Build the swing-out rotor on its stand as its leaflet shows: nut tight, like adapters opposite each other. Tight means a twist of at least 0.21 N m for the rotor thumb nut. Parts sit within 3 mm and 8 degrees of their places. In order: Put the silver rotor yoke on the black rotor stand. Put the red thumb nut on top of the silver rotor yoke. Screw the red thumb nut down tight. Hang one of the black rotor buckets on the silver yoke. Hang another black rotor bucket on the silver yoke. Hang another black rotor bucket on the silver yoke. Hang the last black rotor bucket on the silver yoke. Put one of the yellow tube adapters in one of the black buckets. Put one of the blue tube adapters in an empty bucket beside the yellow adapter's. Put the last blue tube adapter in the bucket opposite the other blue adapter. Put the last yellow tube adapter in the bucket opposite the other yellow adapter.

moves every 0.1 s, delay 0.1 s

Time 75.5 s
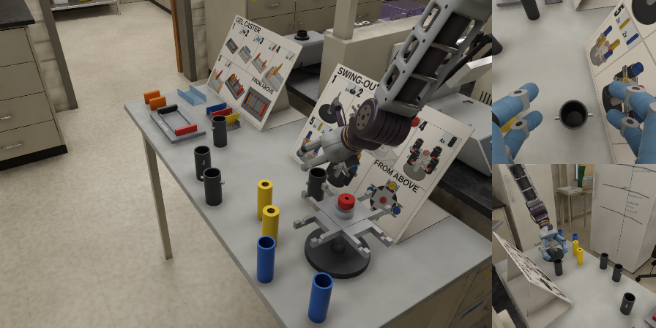C536 R544636450475572565594500535077t518453647i518547646m482547646r482453646e599504398

hold
hold
hold
hold
R498509500t500503500i500496500m500496500r500503500
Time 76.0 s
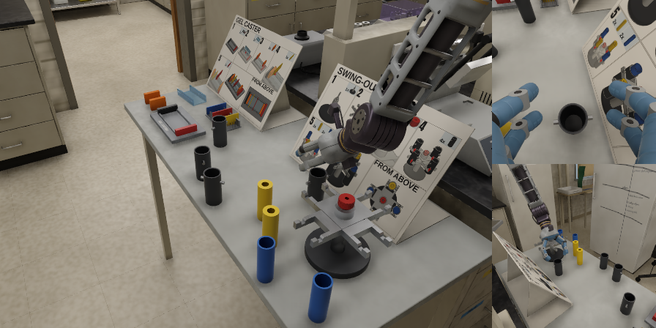C536 R544636451476571567594499534077t518453647i518547646m482547646r482453646e597506398

R497518500500500501500t500507500i500493500m500493500r500507500
R498521500t500510500i500490500m500490500r500510500
R500516500t500511500i500489500m500489500r500511500
R500512501t500511500i500489500m500489500r500511500
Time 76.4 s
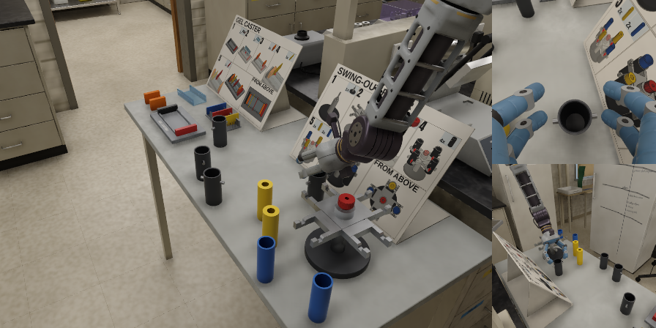C536 R543643451476571567594500534061t518462647i518539646m482539646r482461646e593511399

R500508500t500511500i500489500m500489500r500512500
Rt500507500r500508500
Rt500508498i500489498m500489498r500511498
Rt500516494i500477492m500476492r500524492
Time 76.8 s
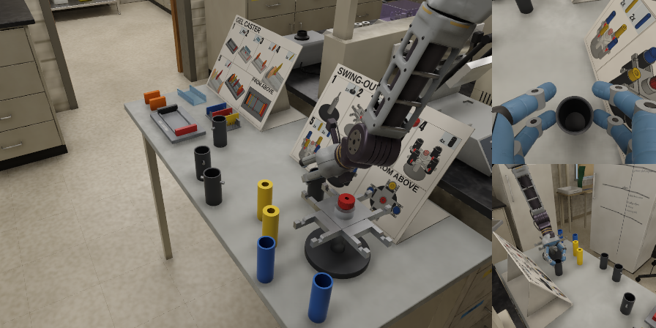C536 R543646451476571567594500534037t518474647i518527646m482528647r482472647e591513399

Rt500523490i500467485m500464484r500536484
Rt500516493i500477489m500467486r500533486
Rt500503500i500495499m500472490r500527490
R500497500t500485507i500520510m500496501r500503501
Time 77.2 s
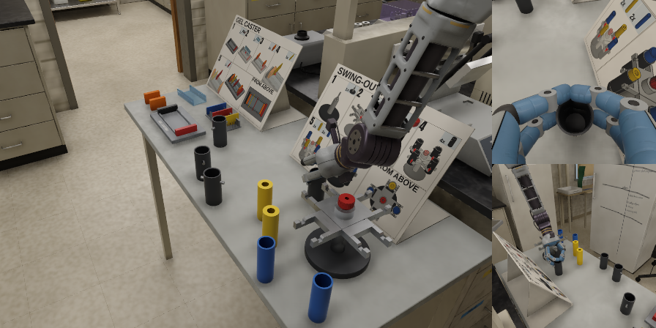C536 R543646451476571567594500534000t518491640i518503637m482527646r482474646e591513399

R500485500i500520509m500495501r500504501
R500471499m500494500r500505501
R501458497t500497501m500492499r500507499
R502450494m500491499r500508499
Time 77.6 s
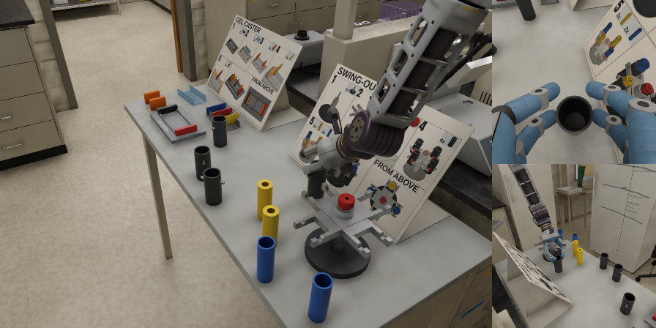C536 R543637450476571567594500534028t518477647i518522646m482528648r482472648e594509398

R503446490500499500500m500491498r500509498
R503447486m500490498r500510498
R505450480500499499500m500489497r500511497
R507453474r500512497
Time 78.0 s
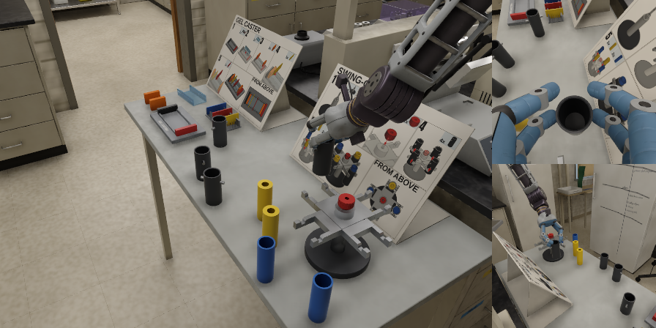C536 R544615446475570566594501535030t518477647i518523647m482527648r482472648e609494392

R509458467m500488497r500513497
R510464461500499500500m500487496
R512473455r500514496
R513482451m500486495r500515496
